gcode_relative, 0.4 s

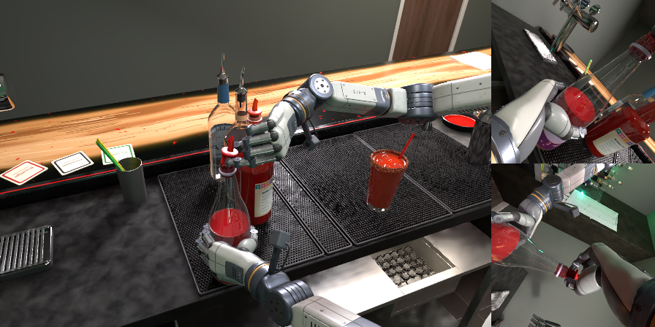R 582 106 310, 79 56 -24, -57 82 2, 5, tips 16 32 124, 16 60 125, 7 45 63, -10 43 56, -22 41 51. L 588 105 126, 37 -90 -23, -92 -38 0, 71, tips 15 -5 124, 21 -92 125, 4 -91 126, -13 -93 122, -28 -91 109. Camera 332 622 682, 33 -76 -56, -92 -39 0

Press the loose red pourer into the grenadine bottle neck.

T1 G91 G1 X-1.2 Y0.7 Z0.7 A-0.3 B0.6 C-5.3 S0.0
T2 G91 G1 X0.0 Y0.0 Z0.0 A0.0 B0.0 C0.0 S59.1
